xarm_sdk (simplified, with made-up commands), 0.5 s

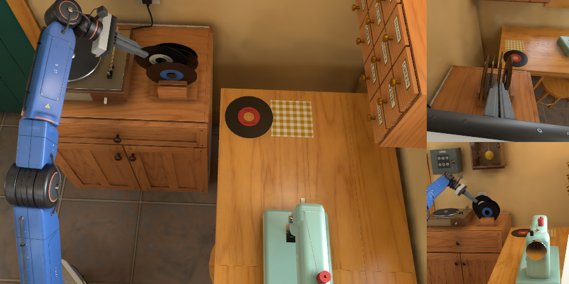R 1069 357 986, 58 -50 -65, -71 -70 -9, 1. Camera 631 -438 2131, 30 32 -90, 73 -68 1
arm.set_servo_cartesian([1069.1, 357.1, 986.3, -171.8, -49.0, -51.7])
arm.set_gripper_position(8)

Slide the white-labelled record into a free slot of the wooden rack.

arm.set_servo_cartesian([1090.7, 337.3, 948.1, -171.7, -49.0, -51.8])
arm.set_gripper_position(2)
